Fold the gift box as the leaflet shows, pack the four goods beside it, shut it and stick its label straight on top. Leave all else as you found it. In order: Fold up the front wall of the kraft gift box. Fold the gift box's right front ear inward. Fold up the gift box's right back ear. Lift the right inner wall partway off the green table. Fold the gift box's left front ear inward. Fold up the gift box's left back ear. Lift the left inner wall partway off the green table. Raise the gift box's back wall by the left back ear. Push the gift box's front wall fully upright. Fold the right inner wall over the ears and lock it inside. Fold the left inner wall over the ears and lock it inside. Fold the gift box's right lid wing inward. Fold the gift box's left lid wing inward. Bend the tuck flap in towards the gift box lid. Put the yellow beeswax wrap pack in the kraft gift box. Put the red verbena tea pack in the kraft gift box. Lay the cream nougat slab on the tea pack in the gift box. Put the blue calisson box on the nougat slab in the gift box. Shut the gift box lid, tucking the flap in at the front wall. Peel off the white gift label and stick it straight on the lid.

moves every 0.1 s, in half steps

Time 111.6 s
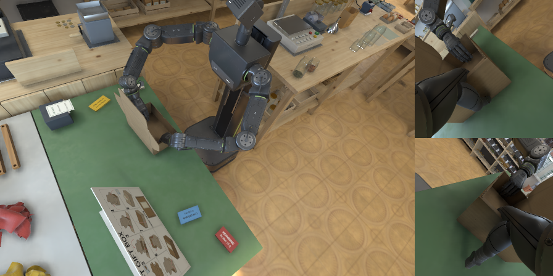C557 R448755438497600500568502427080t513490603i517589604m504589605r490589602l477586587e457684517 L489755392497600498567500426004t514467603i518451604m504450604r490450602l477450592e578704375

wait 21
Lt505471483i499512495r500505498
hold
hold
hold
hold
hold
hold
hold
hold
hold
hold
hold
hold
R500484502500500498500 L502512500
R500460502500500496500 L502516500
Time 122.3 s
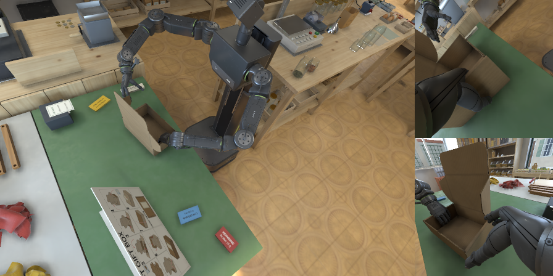C557 R440724445562570465450501413080t513489603i518589604m504590605r490590602l476588586e458678544 L488756392500600496567497426004t515468603i518451604m504452604r489452602l477451592e575704376

R499502444 Lt500483493
R523498438500502500500 Li499504498r500501500l500499500
R537496433500508500500
R536496427500514500500e495476466 Lm500502499
R528496421500518500500
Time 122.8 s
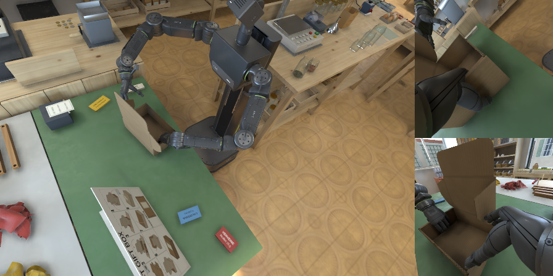C557 R444723433562570464449501414080t513489603i517588604m504590605r490590602l476588586e456678535 L488756392500600496567497426004t515468603i517451603m504452604r489452602l477451592e575704376

R514498418500520500500
R504504416500520500500 Lt500484493i500504499r500502499
R494508422500520500500i501502499 Lt500484494l500501500
R491512432500518500500
R489510452
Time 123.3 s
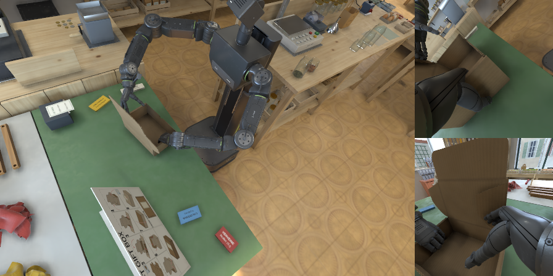C557 R445723419556570456438501422080t513489603i518587605m503588606r490590602l476588586e455674524 L488756392500600496567497426005t515468603i517451604m504451604r489453601l477451592e575704376

R493508474
R500500510500496500500i500503499m500503499 Ll500499500
R507496544500486500500
R504494576500478500500m500504499 L504532498502500498500
R494498596500474500500e504518582
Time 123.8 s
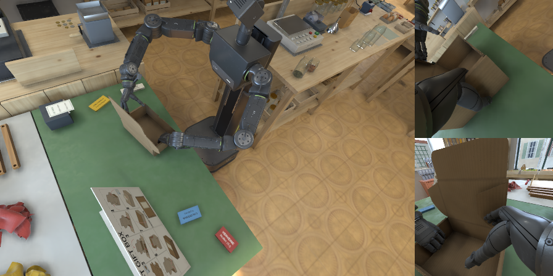C557 R445723421557570457440500420080t513489603i518588605m503590605r490590602l476588586e455675527 L488756392500600496567497426004t515468604i517451604m504451604r489453601l477451592e575704376

R476502605500474500500m500501500
R464508605500474500500m500499500 Ll500501500
R480506604
R508504604500488498500
R530502593
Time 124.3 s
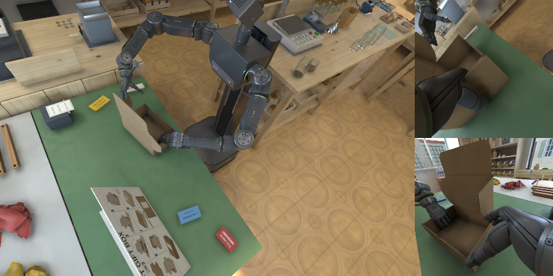C557 R442724442562570465451500413080t513489603i518589604m503590605r490590602l476588586e457679542 L488756392500600496568497426004t515468604i517451604m504451604r489453601l477452592e575704376

R536502575 Ll500499500
R527502547
hold
hold
hold
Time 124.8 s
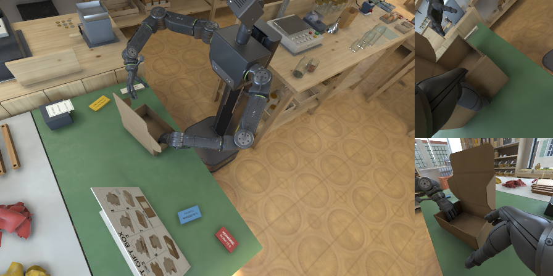C557 R447724452563570466452500412080t513489603i518589604m503590605r490590602l476588586e460679553 L488756392500600496568497426004t514468604i517451604m504451604r489453601l477451592e575704376

Ll500501500
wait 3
R498502496 Ll500499500
R496504496e498492496
Re498492496
hold
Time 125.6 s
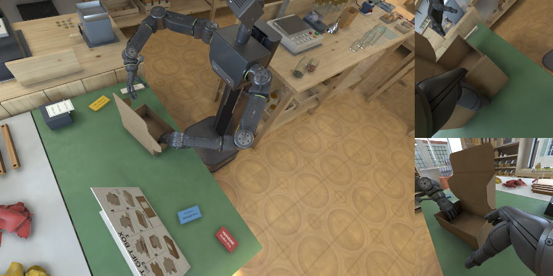C557 R447724452563570466453500412080t513489603i518589604m503590605r490590602l476588586e460678552 L488756392500600496568497426004t514468604i517451604m504451604r489453601l476451592e575704376

hold
Ll501501500
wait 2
L500502496500500500500
hold
Ll500499500
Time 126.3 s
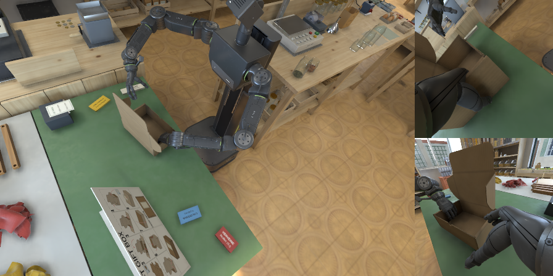C557 R446724452563570466453501412080t513489603i518589604m503590605r490590602l476588586e460678552 L488756392500600495568496426004t515468603i517450604m504451604r489453602l477452592e575703376

L500504498
R502498500
Lm500503499
L502498500500500500500l500501500
hold
hold
